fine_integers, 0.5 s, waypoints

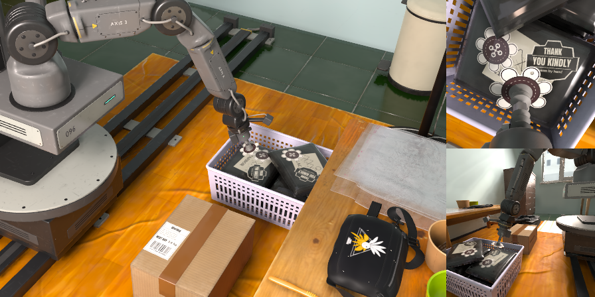R 480 401 190, 28 26 -92, 58 -82 -5, 0. Camera 961 -859 1253, -32 71 -62, 90 44 4
48012,40114,18965,-27992,-8728,-5291,0

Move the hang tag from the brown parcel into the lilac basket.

48159,40439,17474,-28689,-8901,-3585,0
